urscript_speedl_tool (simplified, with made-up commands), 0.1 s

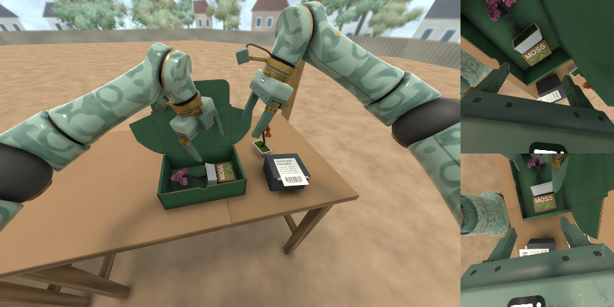R 56 216 359, -36 93 -9, -22 1 97, 81. L -61 280 351, 26 96 12, 54 -25 80, 98. Base. Head -12 42. Camera 1172, 0 67 74, 100 0 0

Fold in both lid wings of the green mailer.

right: speedl(in_tool([-0.040, 0.203, -0.093, 0.01, 0.01, -0.03]), a=5)
right: rq_move(80)
left: speedl(in_tool([0.051, -0.054, -0.167, 0.03, 0.19, 1.13]), a=5)
left: rq_move(29)
set_base([0.000, 0.000, 0.00])
set_head([0.00, 0.00])
